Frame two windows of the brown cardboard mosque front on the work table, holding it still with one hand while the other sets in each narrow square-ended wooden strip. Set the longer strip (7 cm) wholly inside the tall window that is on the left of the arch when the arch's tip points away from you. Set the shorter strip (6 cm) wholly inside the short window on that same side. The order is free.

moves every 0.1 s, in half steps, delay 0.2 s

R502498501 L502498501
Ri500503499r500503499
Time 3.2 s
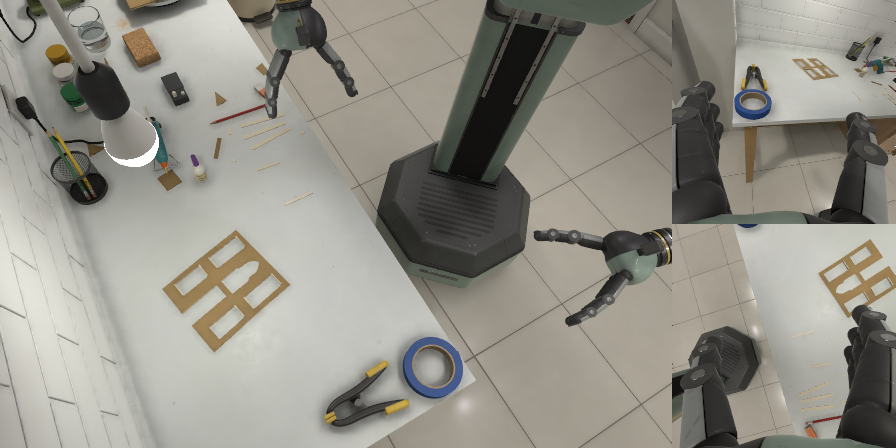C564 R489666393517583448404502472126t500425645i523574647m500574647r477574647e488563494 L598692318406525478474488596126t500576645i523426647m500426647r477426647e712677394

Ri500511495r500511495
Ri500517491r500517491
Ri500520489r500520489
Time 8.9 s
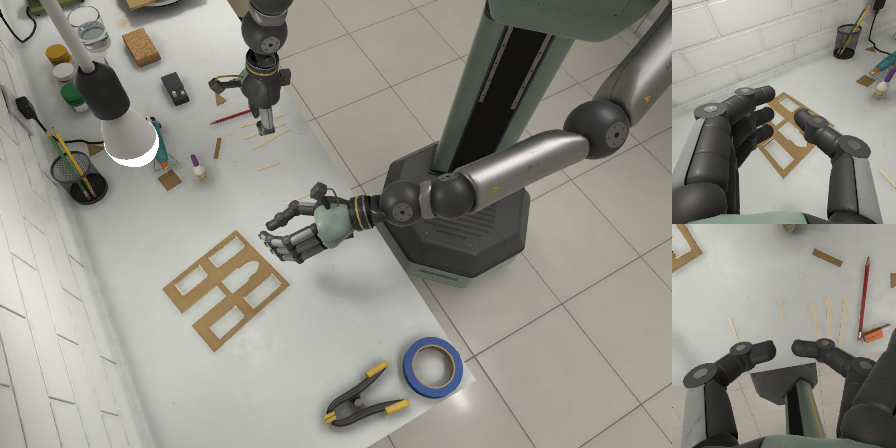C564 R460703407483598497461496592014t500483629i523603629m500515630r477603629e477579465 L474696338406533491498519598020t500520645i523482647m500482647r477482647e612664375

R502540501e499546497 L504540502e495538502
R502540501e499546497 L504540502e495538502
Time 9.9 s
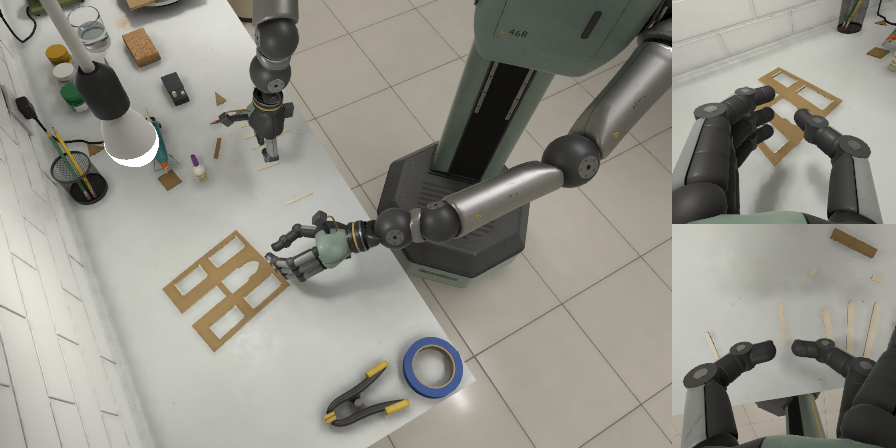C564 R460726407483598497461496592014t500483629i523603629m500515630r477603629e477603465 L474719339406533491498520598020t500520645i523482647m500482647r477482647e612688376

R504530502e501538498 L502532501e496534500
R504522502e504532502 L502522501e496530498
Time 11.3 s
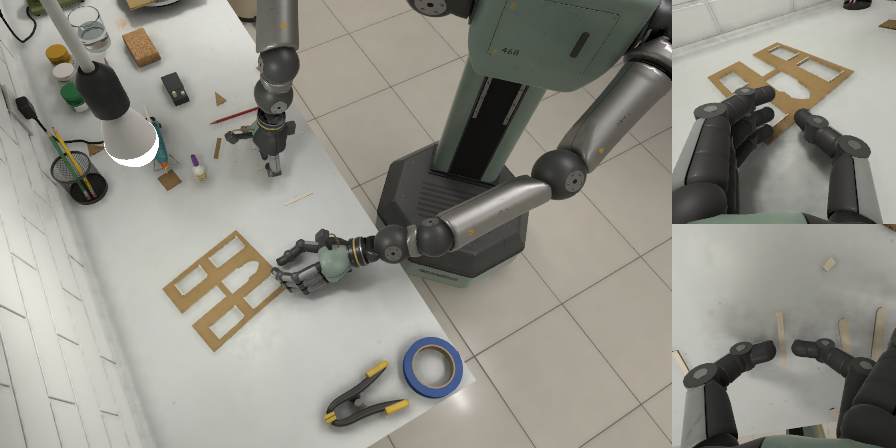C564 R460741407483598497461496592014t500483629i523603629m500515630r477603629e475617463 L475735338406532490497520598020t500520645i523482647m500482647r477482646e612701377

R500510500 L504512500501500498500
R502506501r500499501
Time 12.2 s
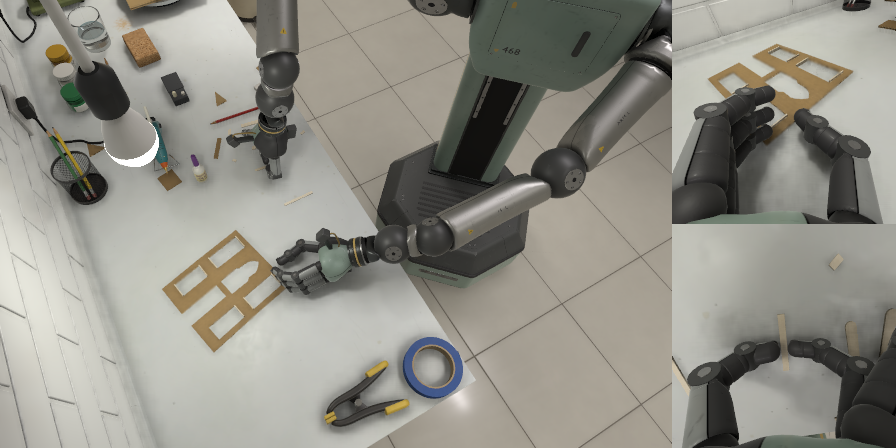C564 R460743407483598496461497592005t500488628i523603629m500511630r477603628e475619462 L475735338406531490497521598020t500520645i523482647m500482647r477481646e611701377

Rt500498502m500501501
Rt500499500i500497502m500499499r500497503
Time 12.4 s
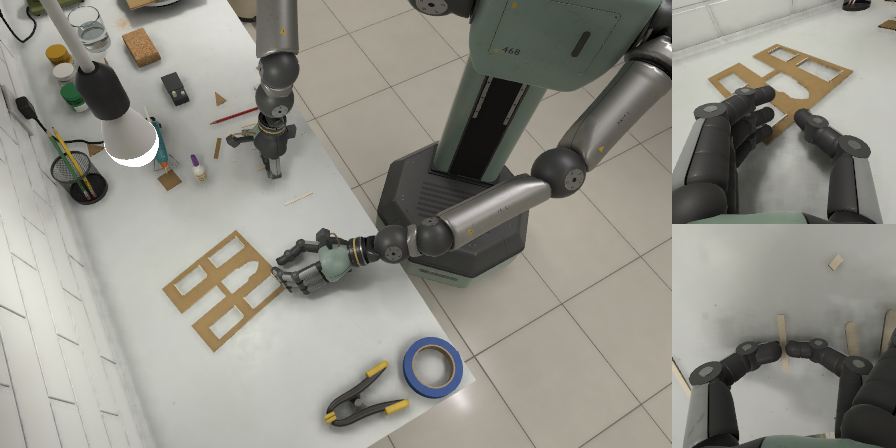C564 R460743407483598496461497592001t500489627i523603629m500508630r477603628e475619462 L475735338406531490497521598020t500520645i523482647m500482647r477481646e611701377

Ri500495504r500495504
Rt500500501i500495504m500498500 Lr500501500
hold
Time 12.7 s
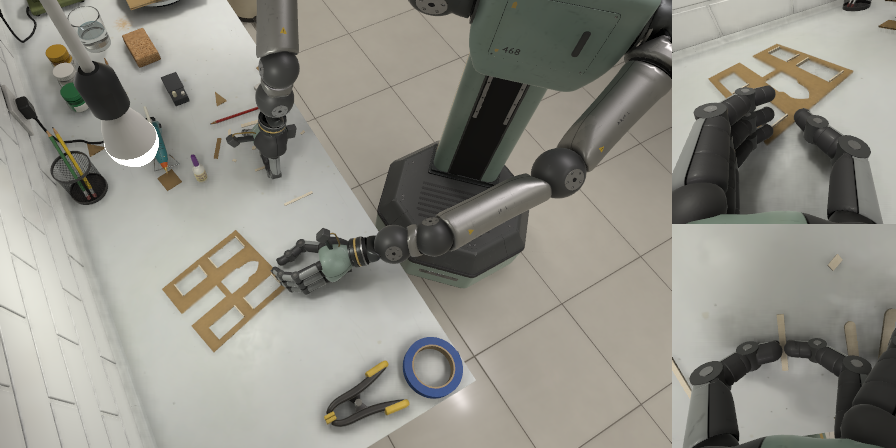C564 R460743407483598496461497592001t500489627i523602630m500508630r477603629e475619462 L475735338406531490497521598020t500520645i523482647m500482647r477482647e612701377

R503504504496500507500i500497503r500494505
R503506504491500520500
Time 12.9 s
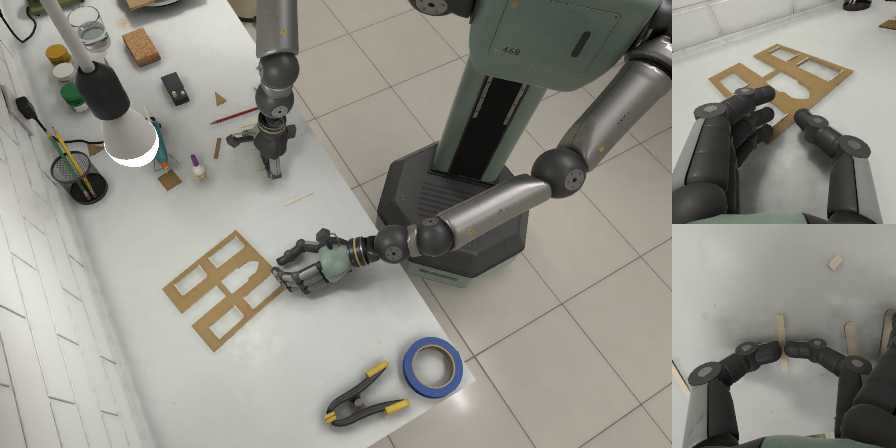C564 R460743407482598497461496592001t500489627i523599632m500508629r477602629e475619462 L475735338406531490497521598020t500520645i523482647m500482647r477482647e612701377

R503506504488500532500 Lr500501500
R504506505486500535500i500498502
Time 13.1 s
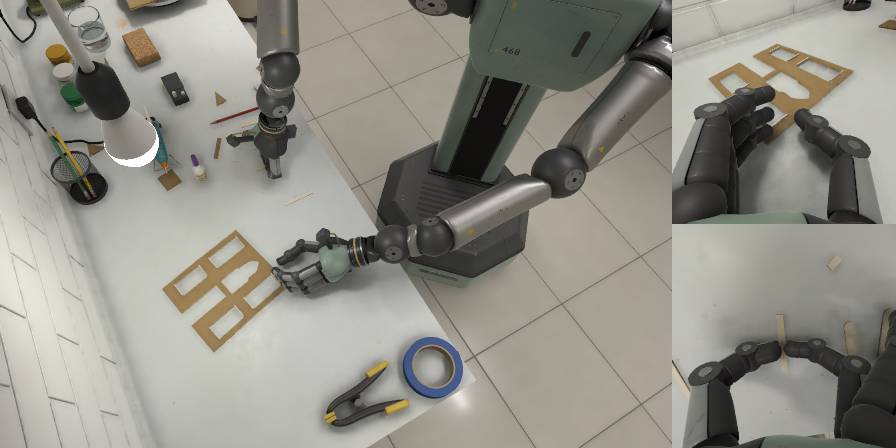C564 R460743407480598496461496592001t500489628i523598633m500507630r477602629e475619462 L475735338406531490497521598020t500520645i523482647m500482647r477482647e612701377

R504508505486500535500
R503508504487502534500i500499500
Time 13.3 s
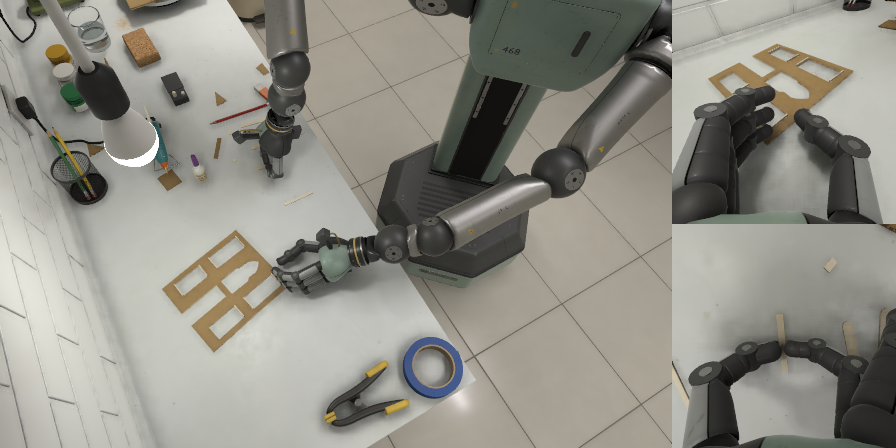C564 R460742407466594491462495592001t500489628i523597634m500507630r477603629e475618460 L475735338406531490497521598020t500520645i523482647m500482647r477482647e611701377

R503504504487502525500i500502498m500498499r500494505
R504498502489500512500
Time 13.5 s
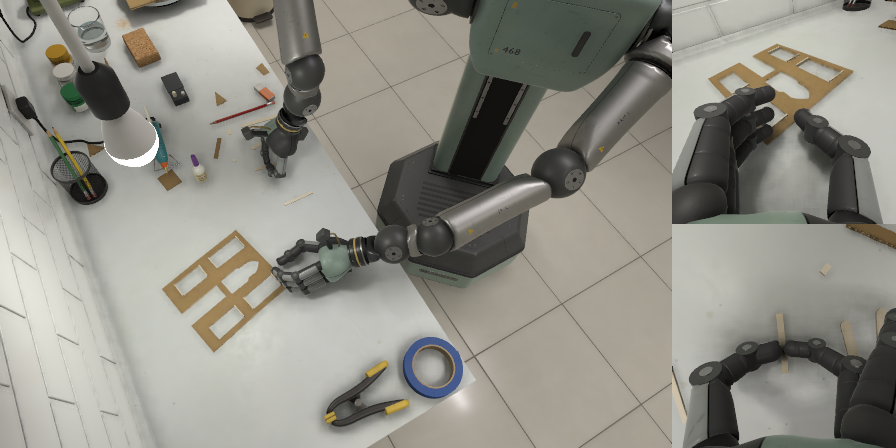C564 R460742407454588488463493593001t500489628i523596635m500508631r477603629e475619455 L475735338406531490497521598020t500520645i523482647m500482647r477482647e611701377

R502490501t500501500 Lr500501500
R502482501
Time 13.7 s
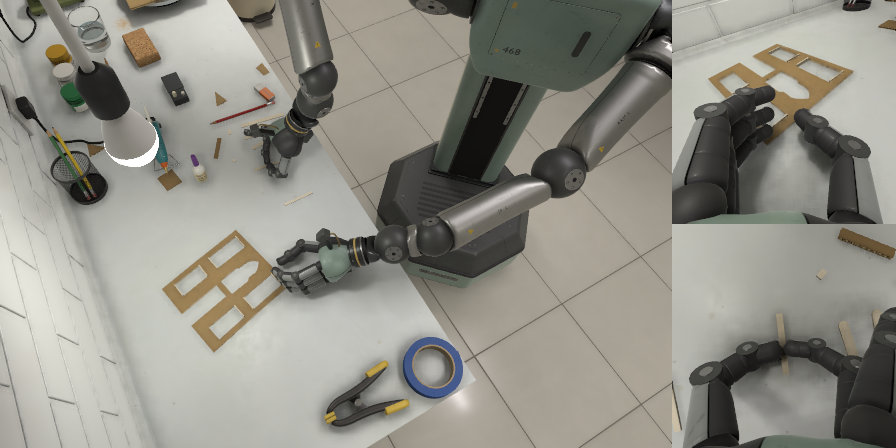C564 R460742407447583486464492593001t500489629i523594636m500507631r477603629e475619452 L475735338406531490497521598020t500520645i523482647m500482647r477482647e611701377

R503482499t500502499r500495504 Lr500501500
Rr500496503
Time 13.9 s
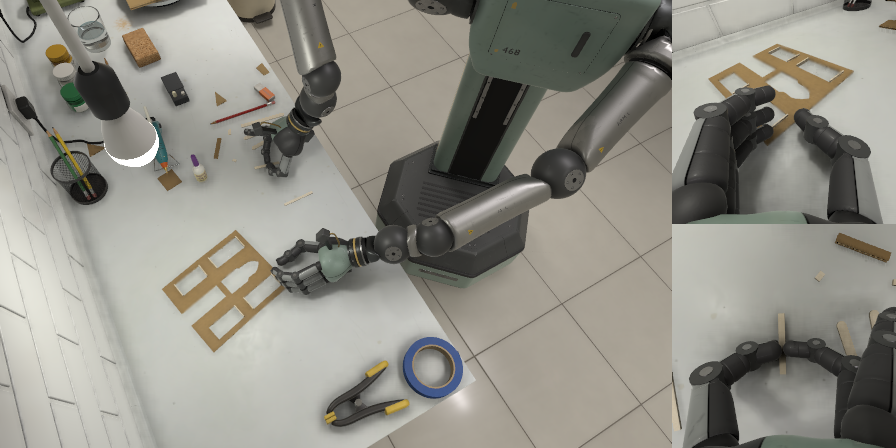C564 R460741408446583485464493593001t500488629i523594636m500507630r477600631e476618454 L475735338406531490497521598020t500520645i523482647m500482647r477482646e612701377

hold
Rr500498502
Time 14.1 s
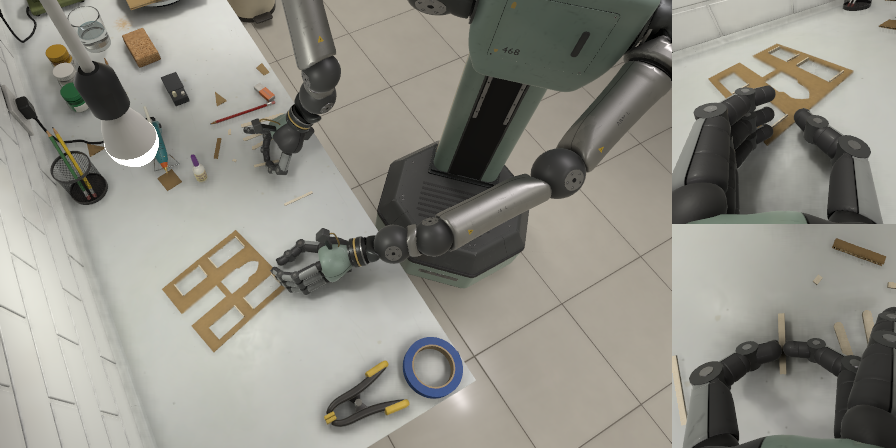C564 R460739408446583484464494593001t500489629i523594636m500507630r477598633e476617455 L475735338406532490497521598020t500520645i523482647m500482647r477482646e612701377

hold
hold
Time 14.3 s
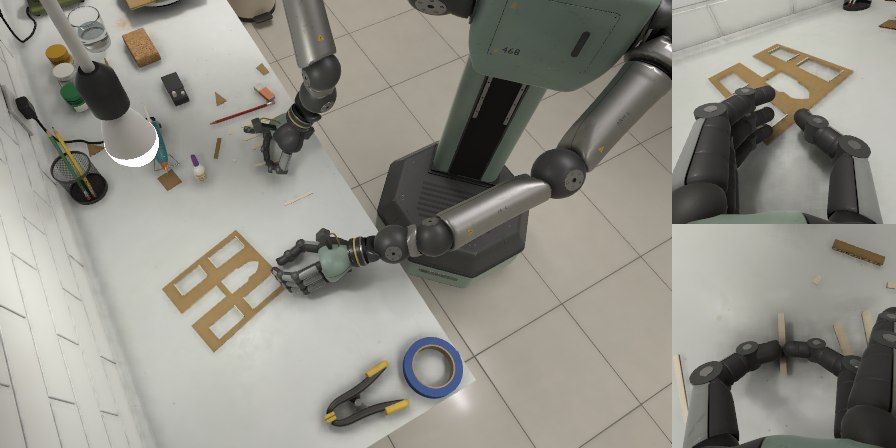C564 R460739408446583484464495593001t500489629i523594636m500507631r477596634e476617455 L475735338406531490497521598020t500520645i523482647m500482647r477482646e612701377

hold
R501498498
hold
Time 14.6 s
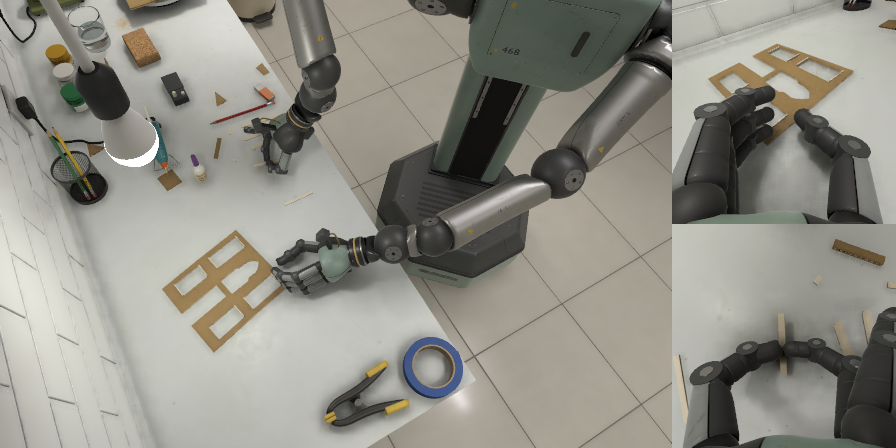C564 R460739407446583483464495593001t500489629i523594636m500507631r477595635e476617455 L475735338406531490497521598020t500520645i523482647m500482647r477482646e612701377

hold
hold
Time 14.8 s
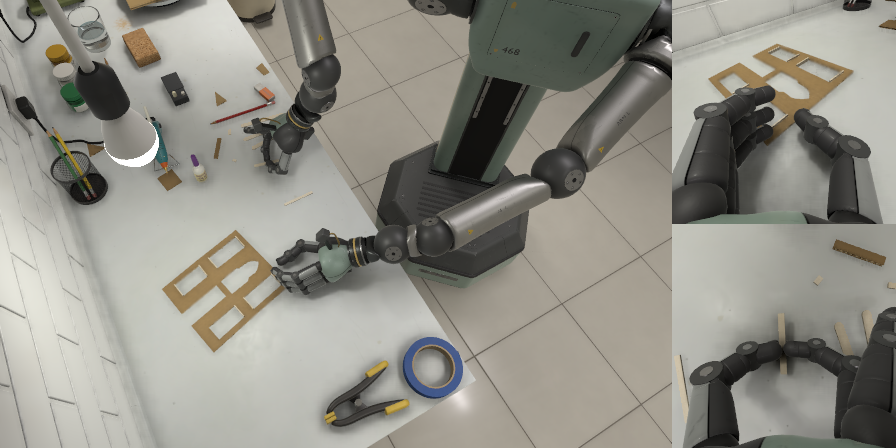C564 R460739407446583483464495593001t500489629i523594636m500507631r477595635e476617455 L475735338406531490497521598020t500520645i523482647m500482647r477482646e612701377

R497482489500498500500
R493464474500492500500
R486462445502484501500e513480498
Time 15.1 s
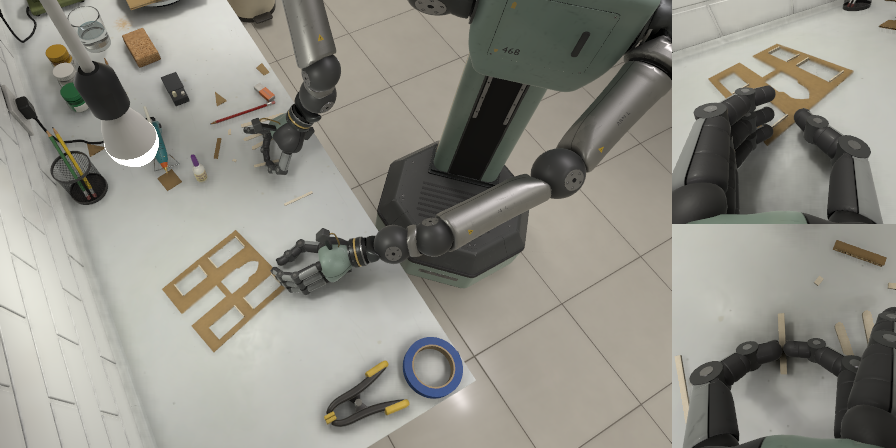C564 R460739407446583483464495593001t500489629i523594636m500507631r477595635e476617455 L475735338406531490497521598020t500520645i523482647m500482647r477482646e612701377

R479474421503478499500e508492481
R474486407503476499500
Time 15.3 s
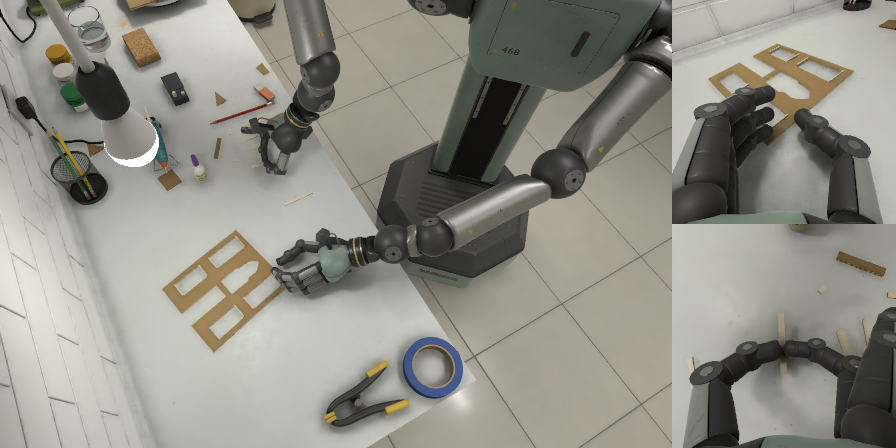C564 R459735404447583482461495592001t500489629i523594636m500507631r477595635e477615457 L475735338406531490497521598020t500520645i523482647m500482647r477482646e612701377

R471494405501474498500
R468498406501474498500
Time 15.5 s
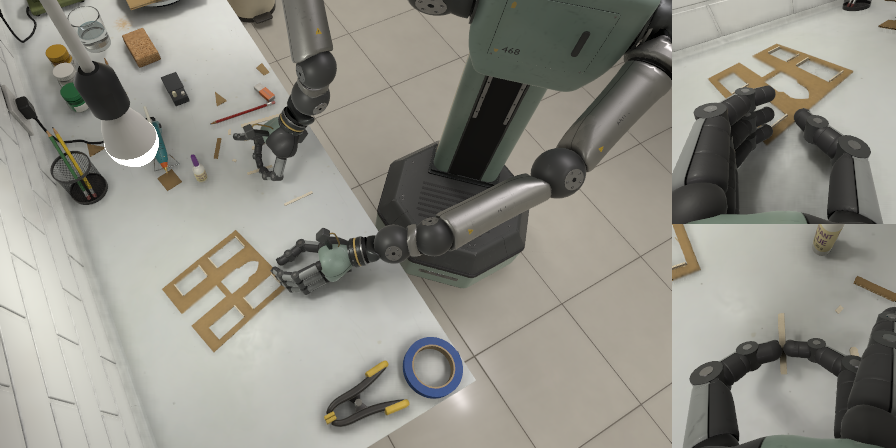C564 R456732393449583478452494587001t500489629i523594636m500507631r477595635e478614453 L475735338406531490497521598020t500520645i523482647m500482647r477482646e612701377

R464498406500472500500
R461498407502472501500 Lr500502501
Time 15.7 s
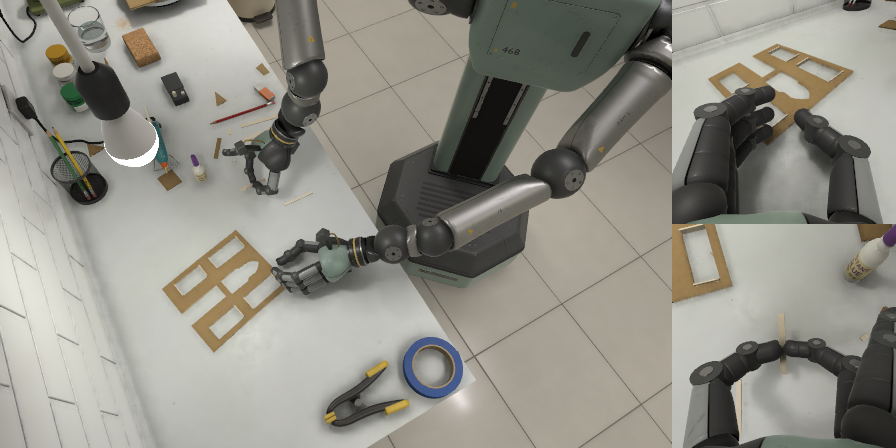C564 R453732382452584474443493582001t500489629i523594636m500507631r477595635e478616450 L475735338406531490497521598020t500520645i523482647m500482647r477482646e612701377

R457498410503474499500
R452498416501474498500
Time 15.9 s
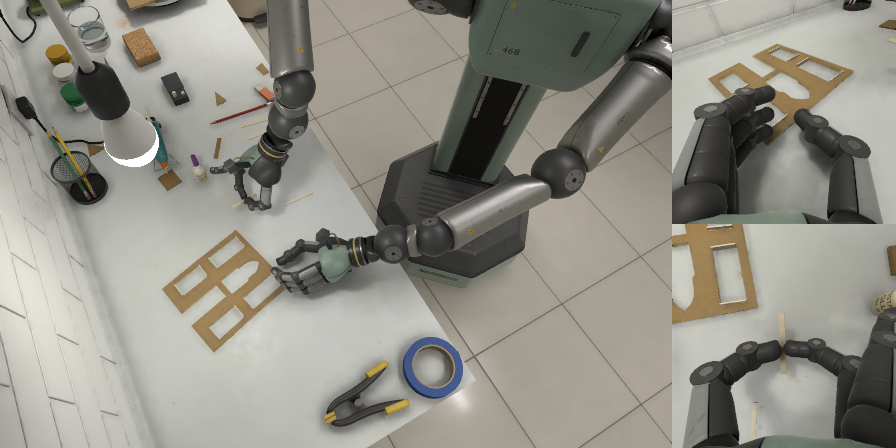C564 R449731372455584469435493576001t500489629i523594636m500507631r477595636e478617445 L475735338406531490497521598020t500520645i523482647m500482647r477482646e612701377

R446500417500472500500
R443500420500474500500 Lr500501500
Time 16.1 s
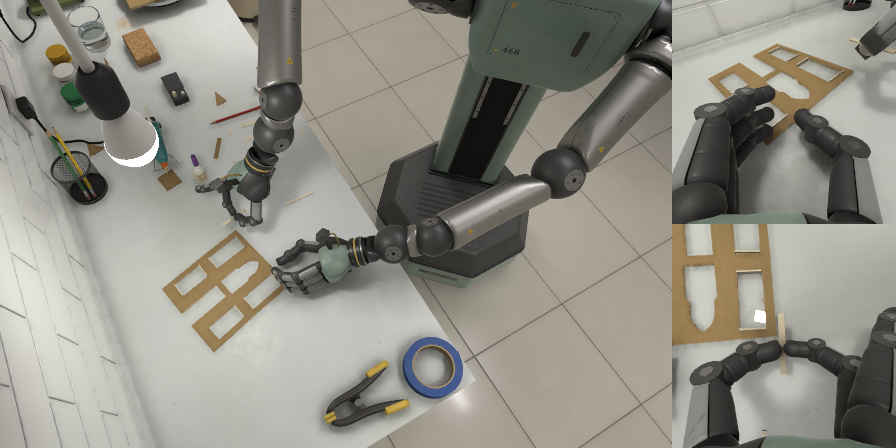C564 R444731362459584466428492569001t500489629i523594636m500507631r477595636e478620440 L475735338406531490497521598020t500520645i523482647m500482647r477482647e612701377

R440502421500474500500
R444506427501476498500
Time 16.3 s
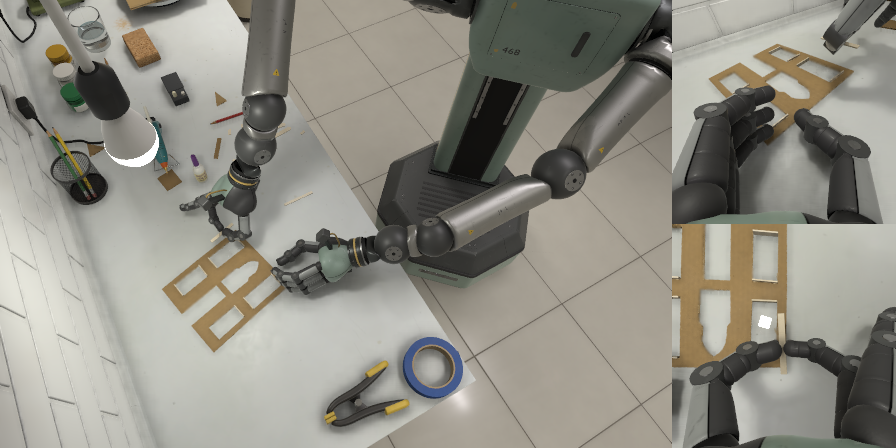C564 R440731355461585463423492563001t500489629i523594636m500507631r477595636e478621438 L475735338406531490497521598020t500520645i523482647m500482647r477482647e612701377

R450514437500478500500
R464522456500484500500
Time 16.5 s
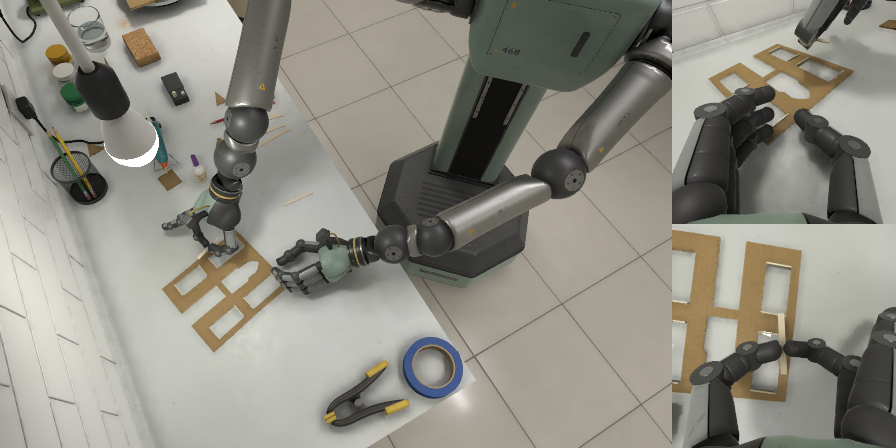C564 R431732344467585459415492553001t500489629i523594636m500507631r477595636e479627429 L475735338406531490497521598020t500520645i523482647m500482647r477482647e612701377

R477528474500490500500
R490526488
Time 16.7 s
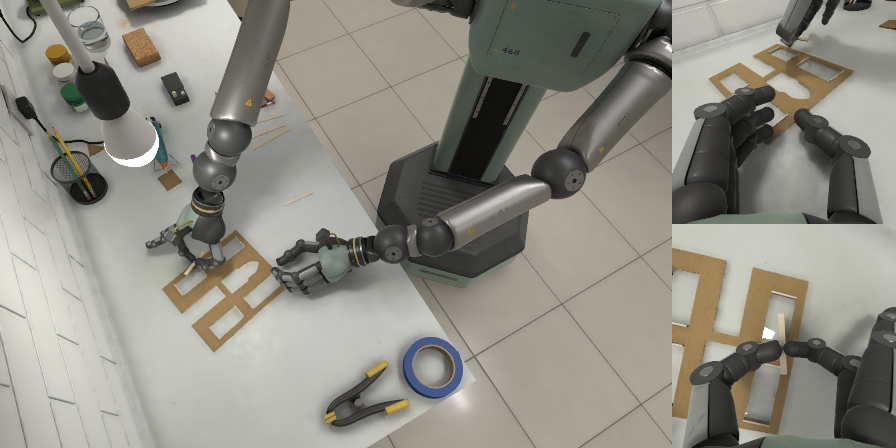C564 R426734337470585457411492546001t500489629i523594636m500507631r477595636e480632424 L475735338406531490497521598020t500520645i523482647m500482647r477482647e612701377

R499522497
R502512501
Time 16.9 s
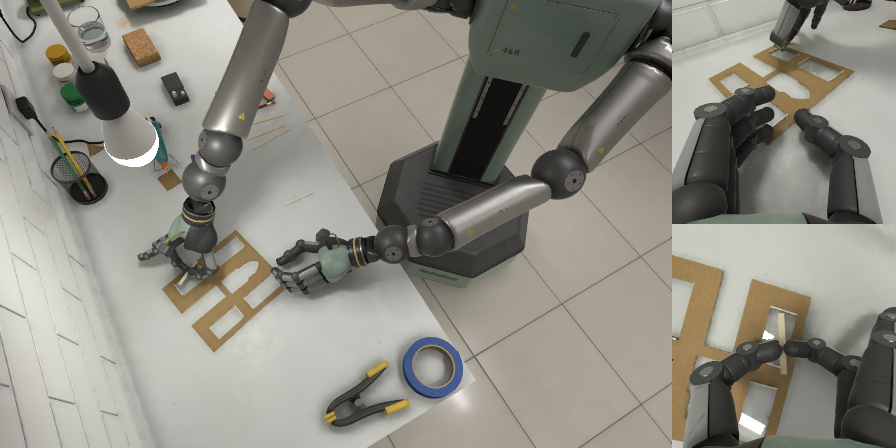C564 R425737335472586457410492543001t500489629i523594636m500507631r477595636e480635422 L475735338406531490497521598020t500520645i523482647m500482647r477482647e612701377

R501502503 Lr500501500
Lr500501500
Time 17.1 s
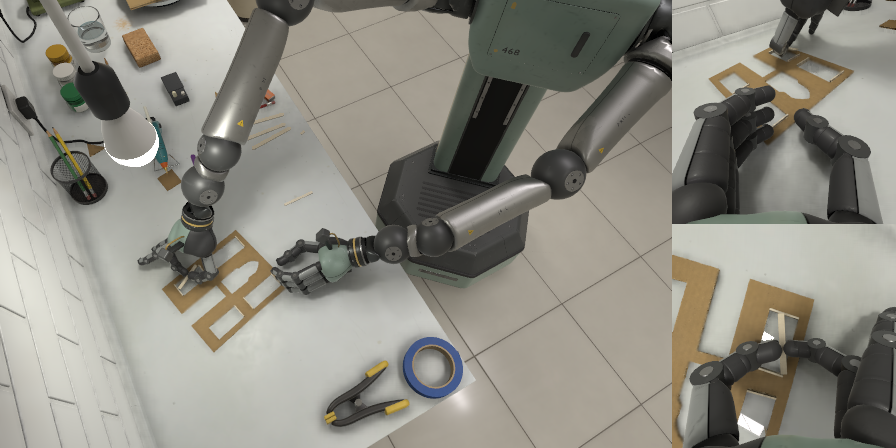C564 R424739334472586457410492543001t500489629i523594636m500507631r477595636e480636421 L475735338406531490497521598020t500520645i523482647m500482647r477482647e612701377

Lr500501500
Lr500501500
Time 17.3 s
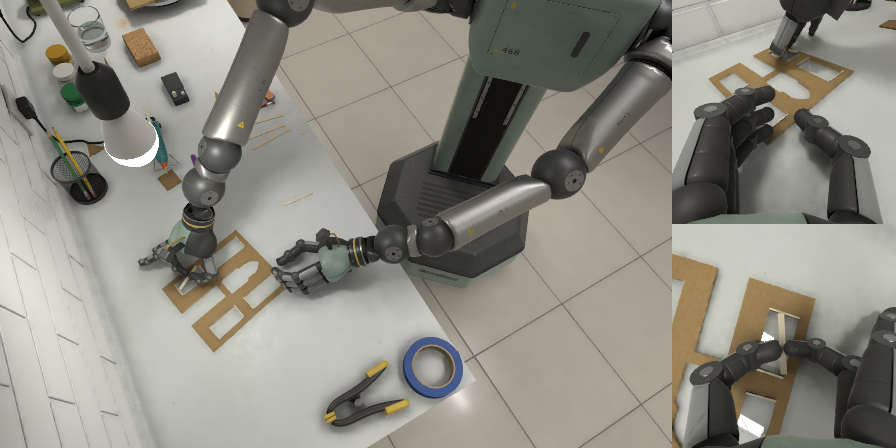C564 R424739334472585456410492543001t500489629i523594636m500507631r477595636e480636421 L475735338406531490497521598020t500520645i523482647m500482647r477482647e612701377

hold
R505498498501496503500 Lr500500501
R508498493504488509500
R508498493504486509500
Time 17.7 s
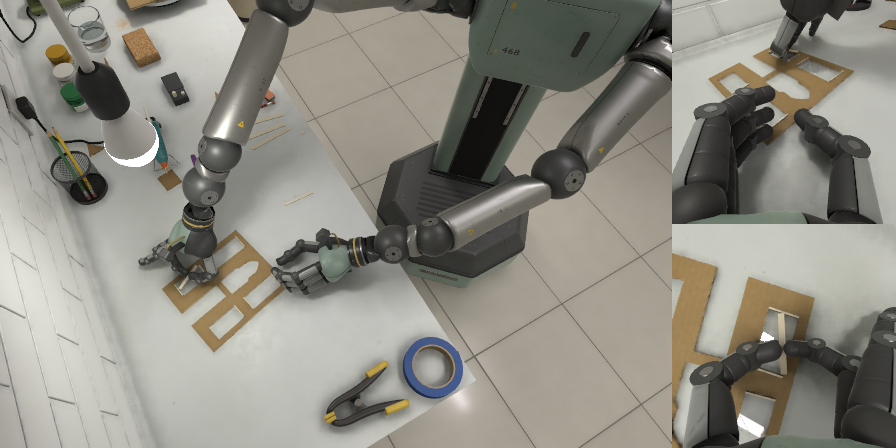C564 R424739335471585456410492543001t500489629i523594636m500507631r477595636e480636421 L475735338406531490497521598020t500520645i523482647m500482647r477482646e612701377

R506500497
R502502501
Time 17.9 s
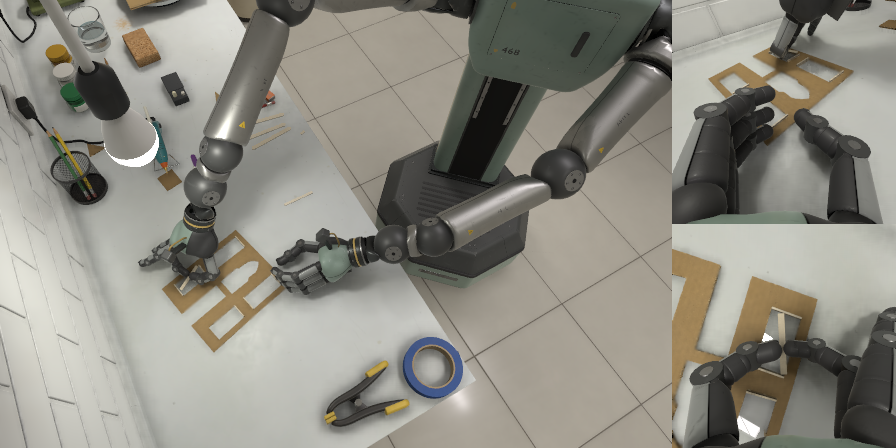C564 R425739334471585456408488538001t500489629i523594636m500507631r477595636e481635420 L475735338406531490497521598020t500520645i523482647m500482647r477482647e612701377

R502504501
R502504501
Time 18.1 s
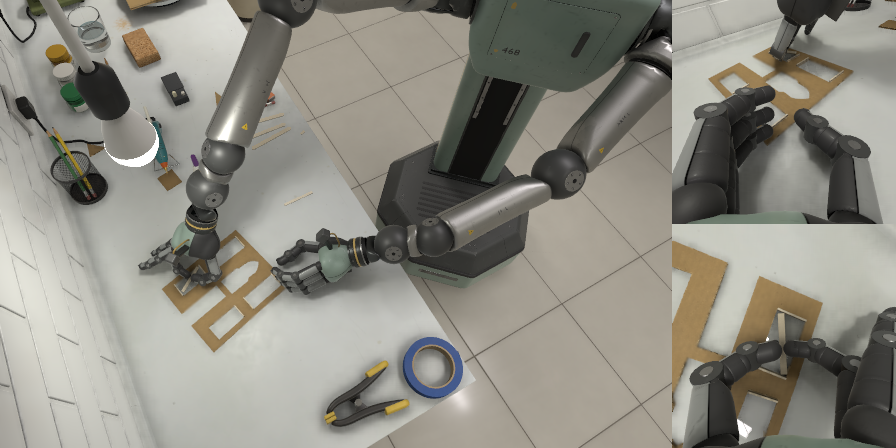C564 R426740333471585456408487536001t500489629i523594636m500507631r477595636e481636420 L475735338406531490497521598020t500520645i523482647m500482647r477482647e612701377

hold
hold
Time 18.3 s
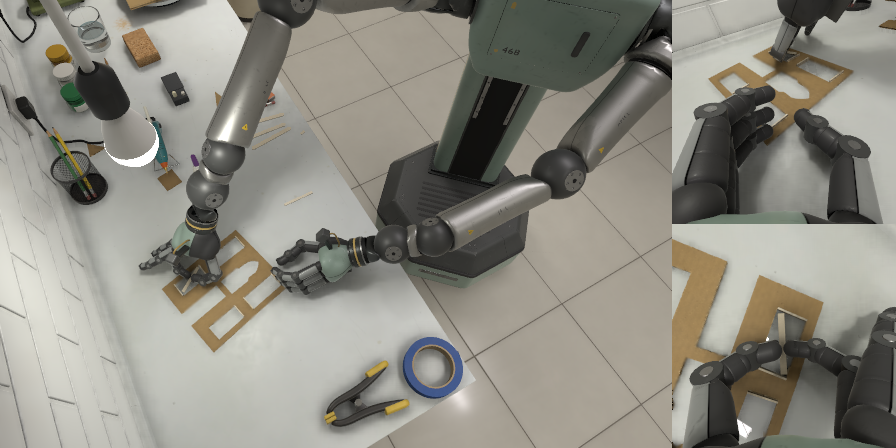C564 R426740334471585456408487536001t500489629i523594636m500507631r477595636e481636420 L475735338406531490497521598020t500520645i523482647m500482647r477482647e612701377

Lr500501500
hold
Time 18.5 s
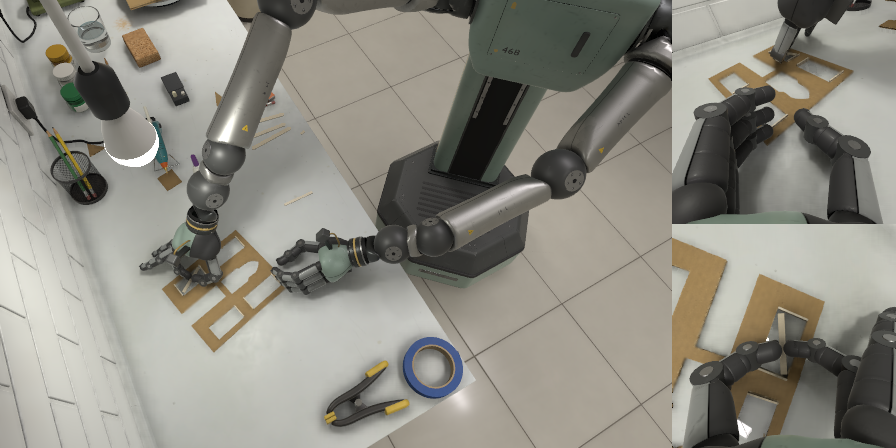C564 R426740334471585456408487536001t500489629i523594636m500507631r477595636e481636420 L475735338406531490497521598020t500520645i523482647m500482647r477482647e612701377

R500498500
hold
R500500500
R502502501
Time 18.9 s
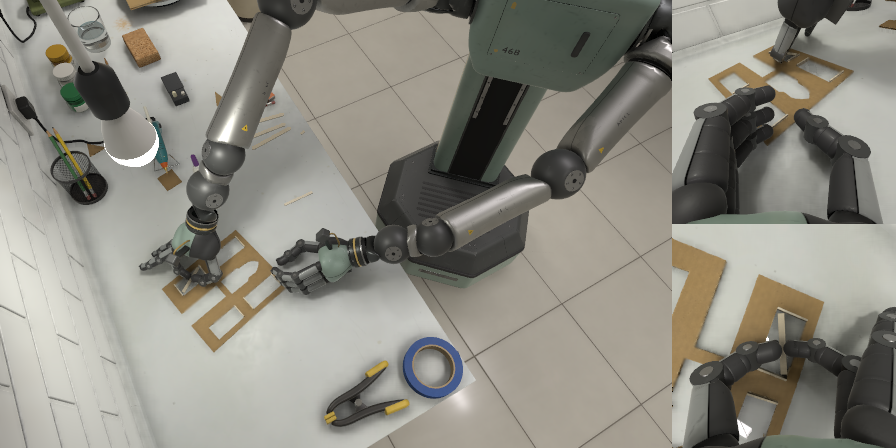C564 R426740333471585456408487536001t500489629i523594636m500507631r477595636e481636420 L475735338406531490497521598020t500520645i523482647m500482647r477482647e612701377

R502502501t500501500i500502498m500499500
Rt500499500i500501500m500499500
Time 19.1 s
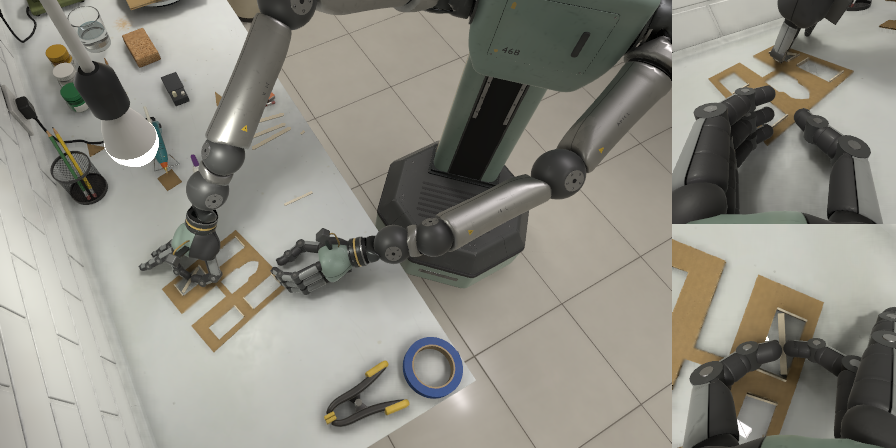C564 R425741333471585456408487536001t500489629i523594636m500507631r477595636e481636420 L475735338406531490497521598020t500520645i523482647m500482647r477482646e612701377

Rm500501500 Lr500501500
Rt500498500i500501499 Lr500501500
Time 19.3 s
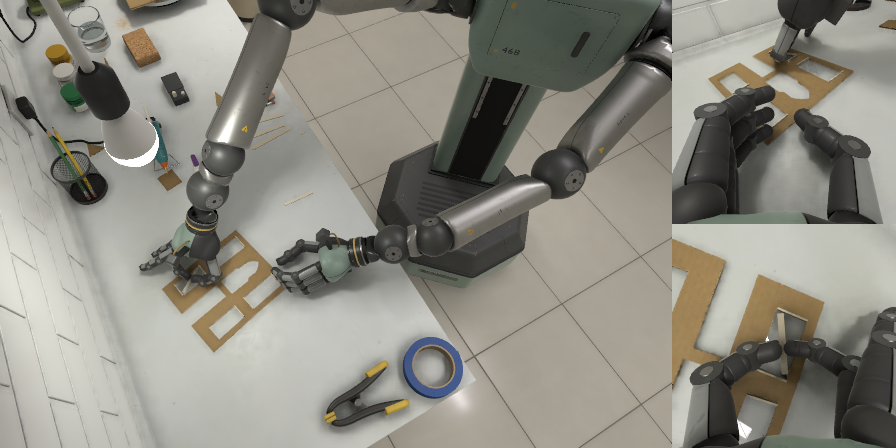C564 R426741333471585456408487536001t500489629i523593637m500508631r477595636e481636420 L475735338406531490497521598020t500520645i523482647m500482647r477482647e612701377

Rt500498500m500502499
Rt500497501i500498502m500502500
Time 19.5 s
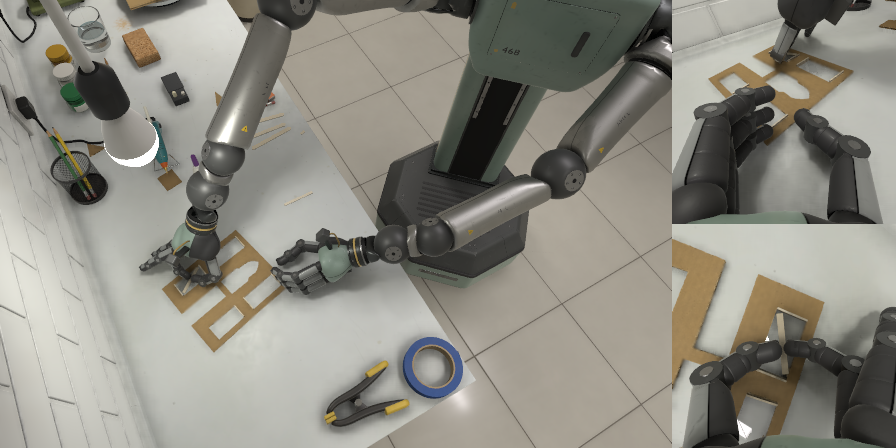C564 R425741333471585456408487536001t500489628i523594637m500508631r477595636e481636420 L475735338406531490497521598020t500520645i523482647m500482647r477482646e612701377

Rt500497501m500502500
Rt500497501
Rt500497501i500501500
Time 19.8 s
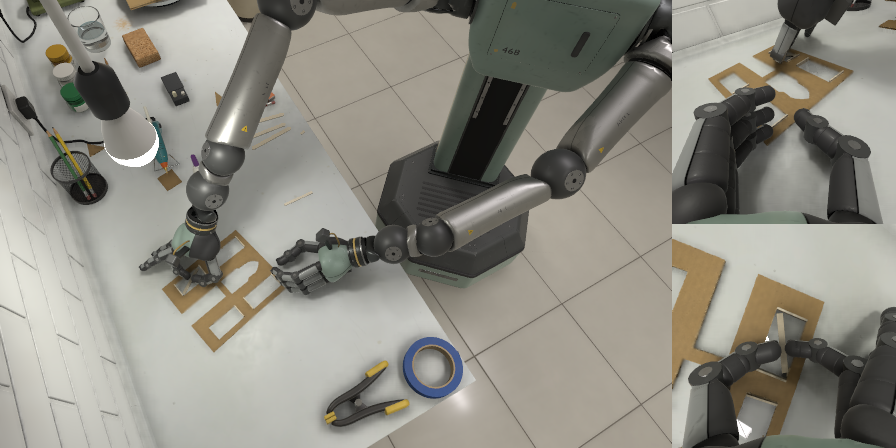C564 R425741333471585456408487536004t500488628i523594637m500509630r477595636e481636420 L475735338406531490497521598020t500520645i523482647m500482647r477482646e612701377

Rt500497501
Rt500497501i500502499
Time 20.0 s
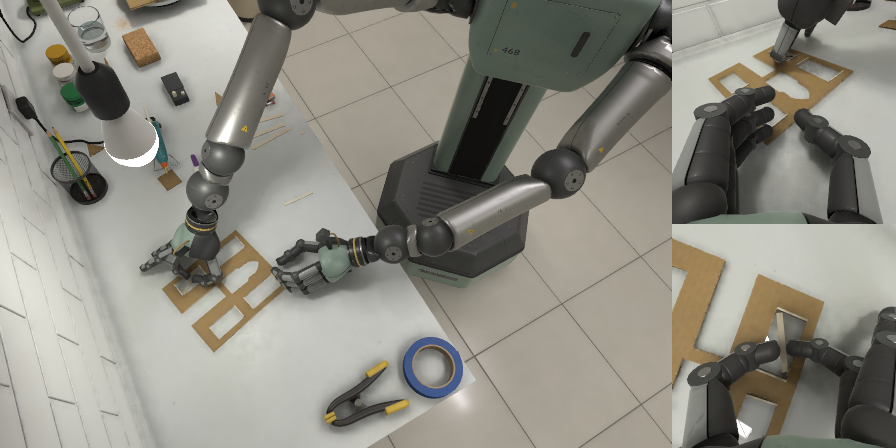C564 R425741333471585456408487536005t500487628i523592638m500510631r477595636e481636420 L475735338406531490497521598020t500520645i523482647m500482647r477482646e612701377

hold
hold
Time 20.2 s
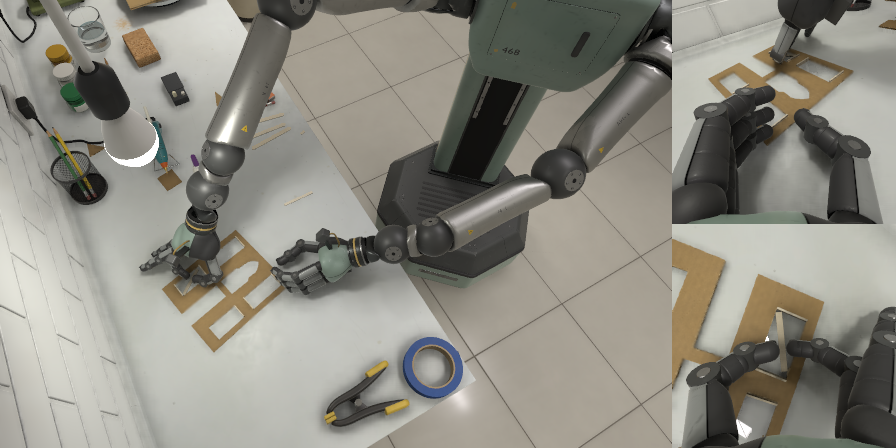C564 R425741333471585456408487536006t500486628i523593637m500510631r477595636e481636420 L475735338406531490497521598020t500520645i523482647m500482647r477482646e612701377

hold
hold
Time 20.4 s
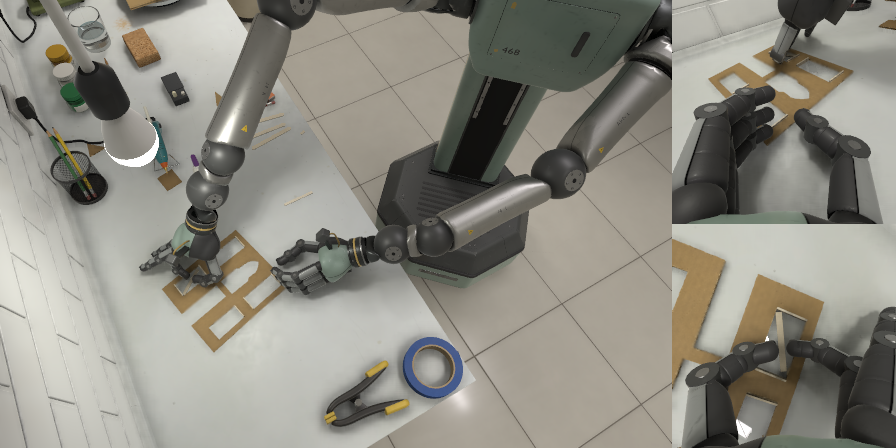C564 R425741333471585456408487536007t500486628i523593637m500510631r477595636e481636420 L475735338406531490497521598020t500520645i523482647m500482647r477482646e612701377

Lr500501501
hold
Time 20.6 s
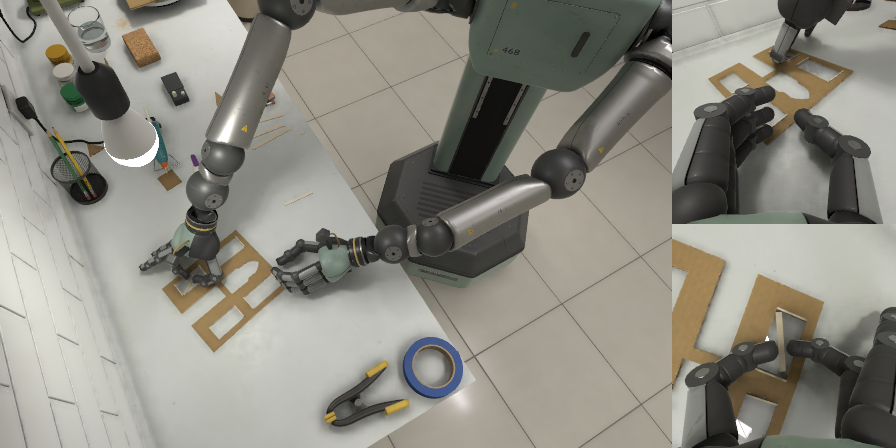C564 R425741333471585456408487536007t500485628i523594636m500510631r477595636e481636420 L475735338406531490497521598020t500520645i523482647m500482647r477482646e612701377

hold
Rt500498502
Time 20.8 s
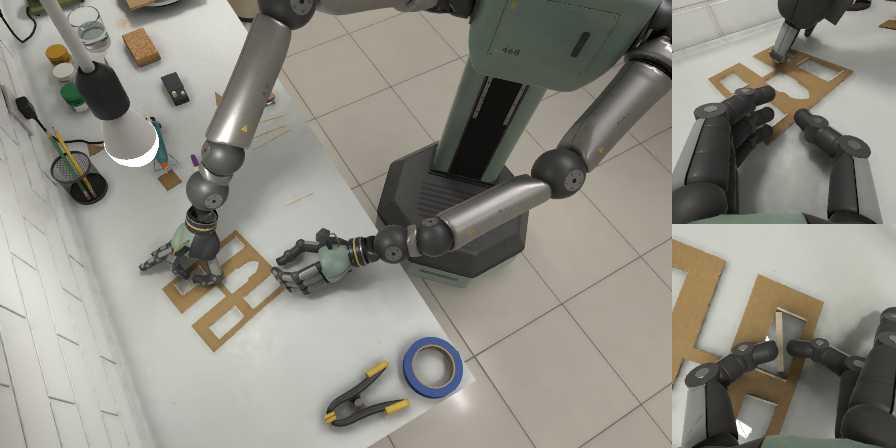C564 R425741333471585456408487536007t500485628i523594636m500510631r477595636e481636420 L475735338406531490497521598020t500520645i523482647m500482647r477482647e612701377

hold
Rt500499502
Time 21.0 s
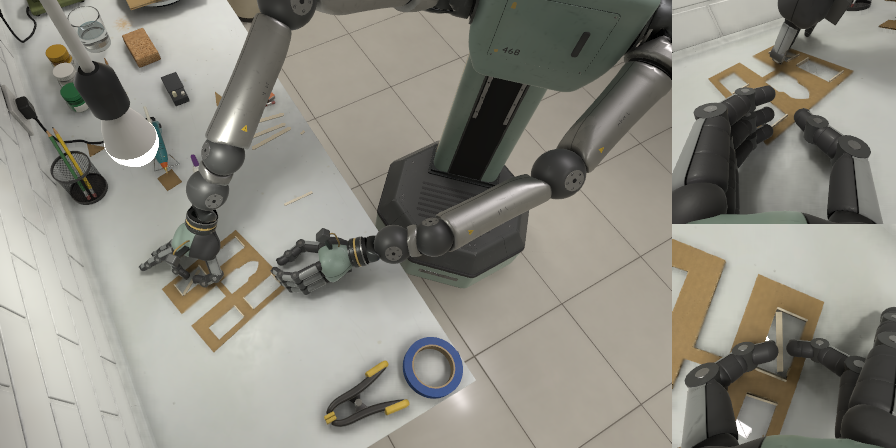C564 R425741333471585456408487536007t500485628i523594636m500510631r477595636e481636420 L475735338406531490497521598020t500520645i523482647m500482647r477482647e612701377

R502498501 Lr500501500
R502486501
R509470505500502500500
